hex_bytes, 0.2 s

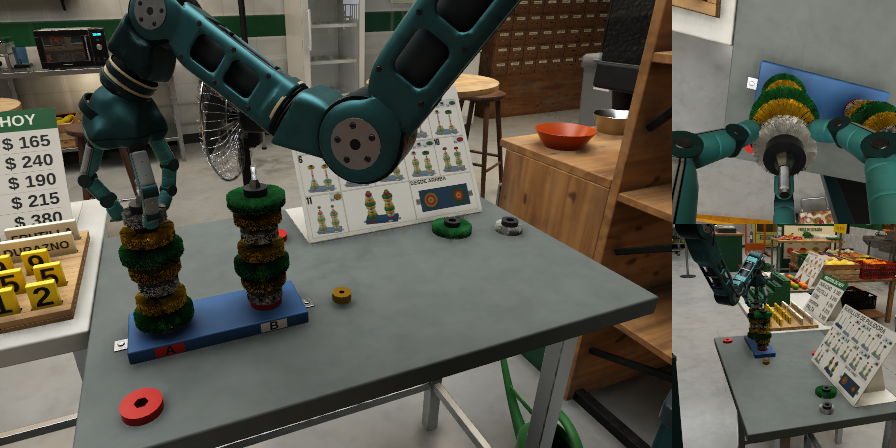R -260 245 579, 0 100 0, 100 0 8, 48, tips 0 -32 152, 28 16 152, -29 17 152. Base. Camera 452, -1 42 91, 100 2 0

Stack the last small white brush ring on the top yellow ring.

7FD802800800800800C5780079A82487D84B83E77B84883B800800800
